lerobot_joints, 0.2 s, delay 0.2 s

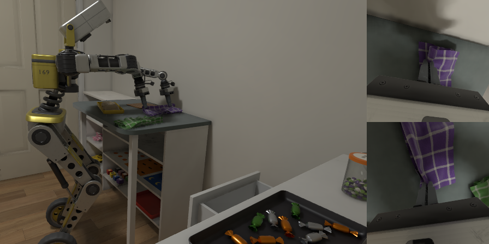R joints 94 -16 -108 61 86 -77 60, 474 126 851, 26 -9 -96, 31 -94 17, 3. L joints 87 21 -96 41 93 -66 40, 665 207 851, 27 -10 -96, 31 -93 18, 2. Torso joints 351. Base. Camera 149 -1474 1142, 34 91 -23, 94 -33 7
{"right_j1.pos": 94.2, "right_j2.pos": -16.2, "right_j3.pos": -107.7, "right_j4.pos": 61.5, "right_j5.pos": 86.3, "right_j6.pos": -77.4, "right_j7.pos": 60.0, "right_grip.pos": 2, "left_j1.pos": 86.6, "left_j2.pos": 20.6, "left_j3.pos": -95.8, "left_j4.pos": 41.2, "left_j5.pos": 92.9, "left_j6.pos": -66.4, "left_j7.pos": 40.0, "left_grip.pos": 2, "t1.pos": 350.8, "forward.pos": 0.0, "left.pos": 0.0, "turn_left.pos": 0.0}

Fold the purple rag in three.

{"right_j1.pos": 90.9, "right_j2.pos": -21.3, "right_j3.pos": -110.8, "right_j4.pos": 54.2, "right_j5.pos": 87.2, "right_j6.pos": -77.0, "right_j7.pos": 58.0, "right_grip.pos": 4, "left_j1.pos": 83.3, "left_j2.pos": 22.2, "left_j3.pos": -94.6, "left_j4.pos": 40.7, "left_j5.pos": 93.5, "left_j6.pos": -63.9, "left_j7.pos": 37.2, "left_grip.pos": 3, "t1.pos": 351.3, "forward.pos": 0.0, "left.pos": 0.0, "turn_left.pos": 0.0}
